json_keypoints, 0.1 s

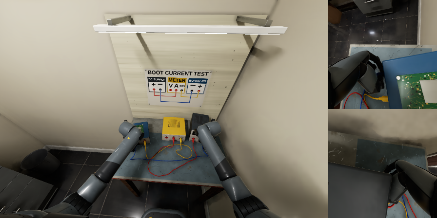R 548 -234 36, 35 44 -83, -44 -70 -56, 0, tips 13 36 107, 25 55 109, 6 45 63, -14 43 57. L 497 226 37, 36 -41 -84, 56 -63 54, 0, tips 11 -37 106, 25 -56 110, 6 -45 64, -14 -43 56. Base. Camera 126 6 745, 73 5 -68, 7 -100 0
{"right": {"points": [506.3, -287.4, 135.0, 552.4, -227.4, 41.3, 543.5, -241.4, 30.1], "thumb": [13.5, 36.3, 106.8], "index": [24.7, 55.2, 109.4], "middle": [5.6, 44.8, 63.1], "ring": [-13.6, 43.1, 56.6]}, "left": {"points": [454.5, 275.8, 137.8, 502.8, 220.2, 42.6, 491.7, 232.8, 31.7], "thumb": [11.4, -37.5, 106.4], "index": [24.7, -55.5, 109.8], "middle": [5.6, -45.2, 63.7], "ring": [-13.6, -42.8, 56.1]}, "base": [0.0, 0.0, 0.000]}

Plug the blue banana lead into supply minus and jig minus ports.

{"right": {"points": [516.2, -286.3, 137.6, 562.8, -228.0, 43.1, 553.2, -241.8, 32.0], "thumb": [23.3, 55.3, 95.7], "index": [22.6, 36.0, 95.3], "middle": [5.6, 44.8, 63.0], "ring": [-13.5, 43.2, 56.6]}, "left": {"points": [464.4, 276.3, 139.4, 513.1, 222.2, 43.5, 501.1, 234.5, 32.6], "thumb": [20.7, -54.8, 95.8], "index": [22.7, -35.3, 94.4], "middle": [5.6, -45.2, 63.8], "ring": [-13.5, -42.8, 56.0]}, "base": [0.2, 0.0, 0.000]}
